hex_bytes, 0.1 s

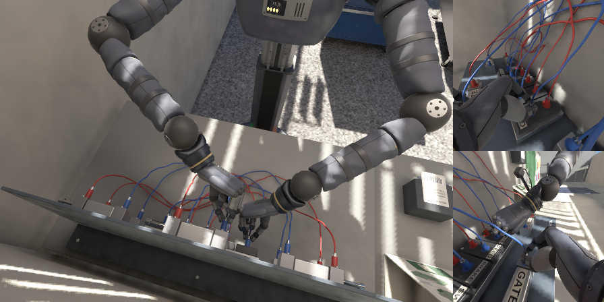R -11 593 148, -7 65 -76, 100 -1 -10, 0, tips 20 39 124, 17 57 126, 7 45 63, -10 42 56, -22 42 51. L 51 731 132, -22 66 -72, 90 -15 -41, 0, tips 20 -36 124, 16 -54 126, 7 -45 63, -10 -42 56, -22 -42 51. Base. Camera 848, -1 88 48, 100 1 0

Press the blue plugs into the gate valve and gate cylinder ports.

800800800800800800FFF800800800800800800800800800800800800800800800800800800800800800FFF800800800800800800800800800800800800800800800800800800
